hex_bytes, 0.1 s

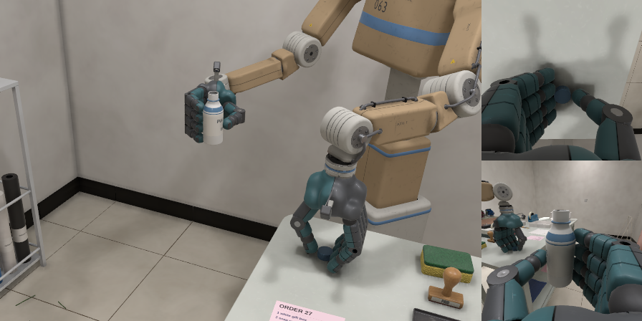R -47 479 1164, -1 0 -100, -100 1 1, 42, tips 0 -38 180, 43 30 183, 14 30 183, -14 30 183, -43 30 183. L 214 612 834, 0 100 0, -94 0 35, 29, tips 0 32 180, 43 -22 184, 14 -22 184, -14 -22 184, -43 -22 184. Camera 638, 2 45 89, 100 -5 0

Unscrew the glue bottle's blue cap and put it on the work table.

800800800800800800D3C8008008008008008008008008008008008008008008007FE8027B67F37FF81E8B78008777F98007907FE8007977FE8007977FE8007977FE
